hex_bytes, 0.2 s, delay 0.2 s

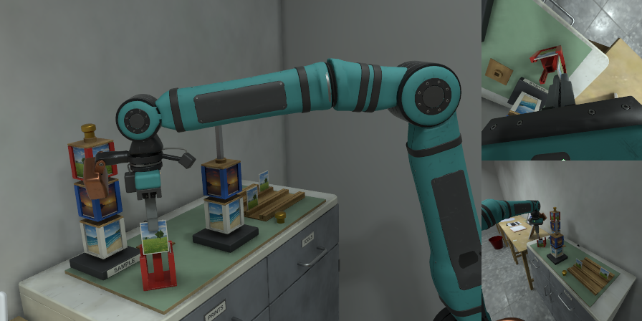R -203 364 895, 0 100 0, 21 0 -98, 1. Camera 520, -1 26 97, 100 6 0

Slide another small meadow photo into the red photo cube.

800800800800800800FF5
